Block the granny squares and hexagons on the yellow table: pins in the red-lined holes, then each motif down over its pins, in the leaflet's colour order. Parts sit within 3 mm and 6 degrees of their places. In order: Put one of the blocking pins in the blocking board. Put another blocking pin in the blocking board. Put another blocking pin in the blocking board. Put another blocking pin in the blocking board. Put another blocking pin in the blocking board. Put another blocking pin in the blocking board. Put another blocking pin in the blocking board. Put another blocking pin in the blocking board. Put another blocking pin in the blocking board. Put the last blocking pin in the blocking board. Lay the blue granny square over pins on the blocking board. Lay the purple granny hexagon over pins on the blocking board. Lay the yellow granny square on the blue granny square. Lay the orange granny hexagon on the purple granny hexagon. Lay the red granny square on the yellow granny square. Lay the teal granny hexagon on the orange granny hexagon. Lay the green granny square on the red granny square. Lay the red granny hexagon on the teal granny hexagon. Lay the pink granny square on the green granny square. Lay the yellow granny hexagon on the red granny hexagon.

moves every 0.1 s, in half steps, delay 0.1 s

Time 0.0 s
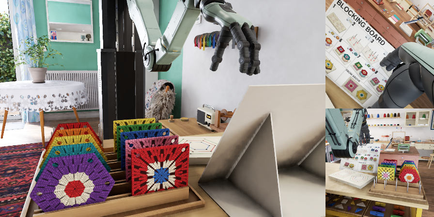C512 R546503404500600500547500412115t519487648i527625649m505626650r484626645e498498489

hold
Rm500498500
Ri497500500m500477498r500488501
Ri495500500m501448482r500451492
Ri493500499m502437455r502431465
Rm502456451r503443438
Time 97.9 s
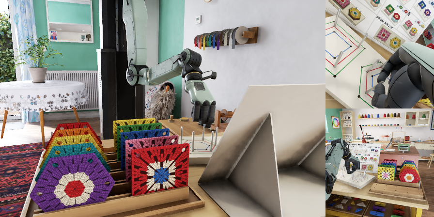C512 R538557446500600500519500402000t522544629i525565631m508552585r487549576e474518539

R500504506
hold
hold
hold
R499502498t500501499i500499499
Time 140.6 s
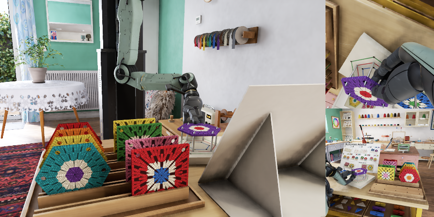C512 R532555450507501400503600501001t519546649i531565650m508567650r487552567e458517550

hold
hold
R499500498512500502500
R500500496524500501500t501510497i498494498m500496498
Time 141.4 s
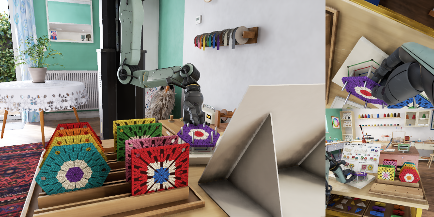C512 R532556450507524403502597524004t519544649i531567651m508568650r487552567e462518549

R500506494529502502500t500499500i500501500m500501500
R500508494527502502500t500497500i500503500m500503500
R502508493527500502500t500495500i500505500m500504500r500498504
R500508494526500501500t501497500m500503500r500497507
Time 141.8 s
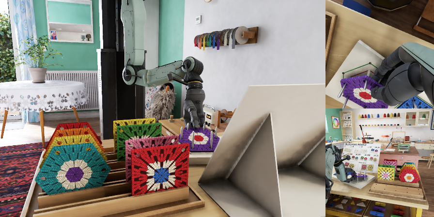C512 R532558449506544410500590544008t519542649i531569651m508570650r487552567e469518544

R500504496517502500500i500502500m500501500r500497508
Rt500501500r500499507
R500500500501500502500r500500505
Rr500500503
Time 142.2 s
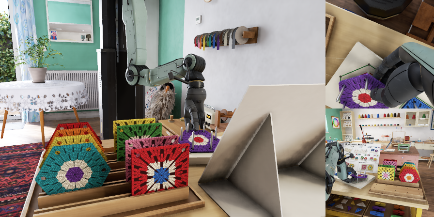C512 R532559448506553415500585553013t519540649i531572651m508572650r487548577e474518540

R500500504r500500502
R499500524
R498500544
R497500546
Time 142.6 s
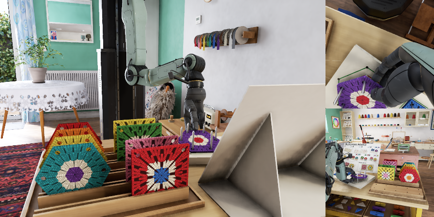C512 R532559452506553415500585553012t519541649i531572651m508572650r487548579e473518541

R497498536
R498500518
R500502504
R500502500
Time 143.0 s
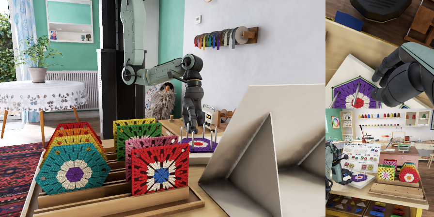C512 R531559458506553415500585553012t519541649i531572651m508572650r487548580e468518545

hold
R500498500t500499500
R500488500t500497500i500502500m500503500
R500474500
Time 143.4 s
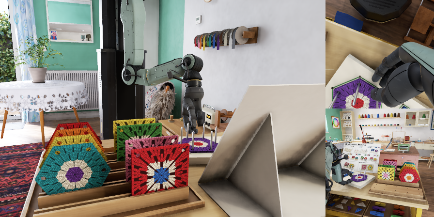C512 R531559458506553415500585553012t519541649i531572651m508572650r487548580e468518545

R499454498501504497500
R496436495500510496500
R488442485500522489500
R478458476503540481500
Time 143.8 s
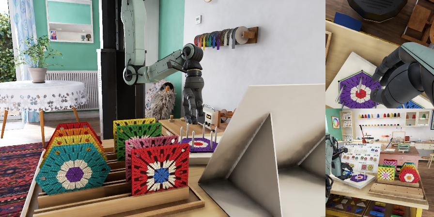C512 R531549458504553415503585553018t519538649i531574651m508575650r487548580e470518543

R467470466504558473500
R462476457506572465500
R455476451507580463500
R454474449506582461500
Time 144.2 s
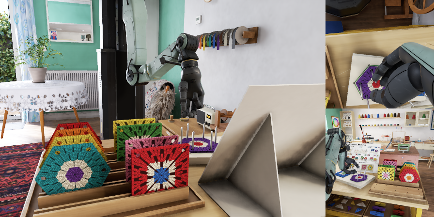C512 R521542450477559423548576544018t519538649i531574651m508575650r487548580e474518539

R452474448505582459500
R449474447505582459500
R447474448505582459500
R447474448505580459500
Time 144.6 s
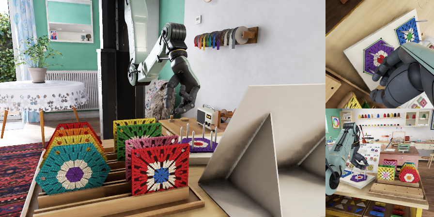C512 R509536439456574449585552503018t519538649i531574651m508575650r487548580e477518531

R445472447505580459500
R443474447505580459500
R444474449505578457500
R442476450504576455500
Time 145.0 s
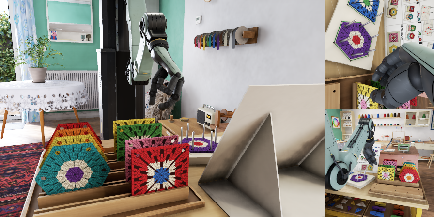C512 R497531429462590481583525450018t519538649i531574651m508575650r487548580e476516522

R441488452504574455500
R441502454503570458500
R451518463501558465500
R466530473501544474500
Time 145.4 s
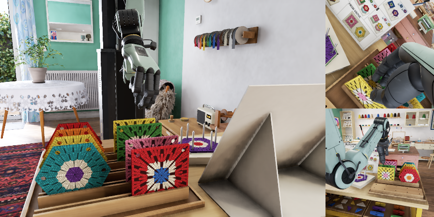C512 R485530419489599499549504413018t519538649i531574651m508575650r487548580e472515517

R482528486500526485500
R492516497498512494500
R497506499497504499500
R500502500
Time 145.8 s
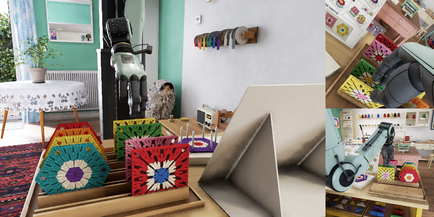C512 R482535416500600500532500405018t519538649i531574651m508575650r487548580e470516519

hold
hold
R502506499
R501516502
R501526502
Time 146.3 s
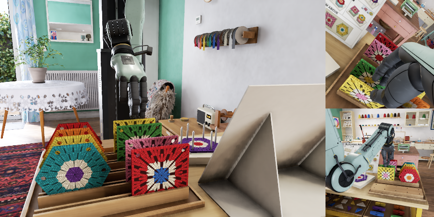C512 R482536416500600500533500405018t519538649i531574651m508575650r487548580e470516520

R501534502
R501528502
R500514500
hold
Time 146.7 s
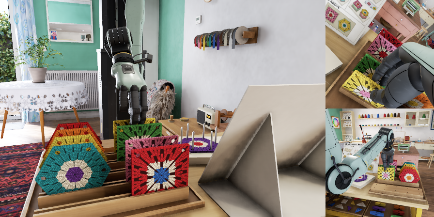C512 R482542416500600500533500406018t519538649i531574651m508575650r487548580e470516523

hold
R500500500t500504500i500496500m500498500
Rt500507500i500493500m500494500
Ri500493500
Rt500506499i500492499m500494499
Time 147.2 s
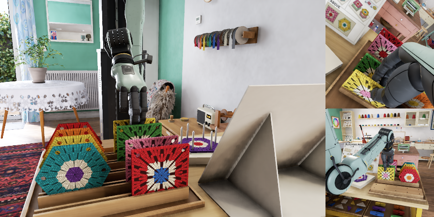C512 R482542416500600500533500406011t519541649i531571651m508573650r487548580e470516523

Rt500506499i500493499m500494499
Rt500501500i499498499m500495500
Ri499497499m500501500
Rt501507498i499495499m500499499r500500499
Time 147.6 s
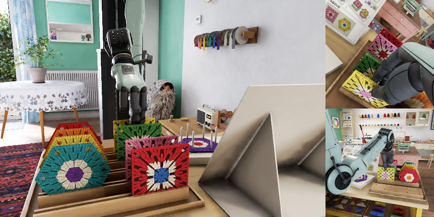C512 R482542416500600500533500405003t519544649i532566651m508566650r487548580e470516523

Rt501512496i499493498m500497498r500500497
Rt502515495i498492497m500495497r500500496
Rr500500496
Ri498492497r500500497
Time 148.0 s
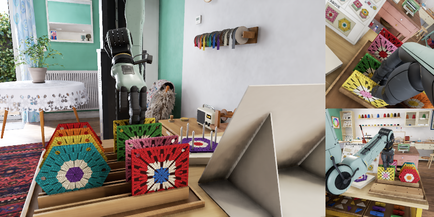C512 R482542416500600500533500405001t519545649i532565651m508566649r487549577e470516523

Rr500500497
Rt501513496r500500497
Rr500501497
R500498500r500501497
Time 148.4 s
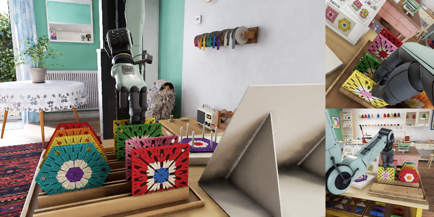C512 R482542416500600500533500405001t519545649i531565651m508566649r487549573e470516523

R501488502
R501472502r500501497
R500438500
R500406500500498500500
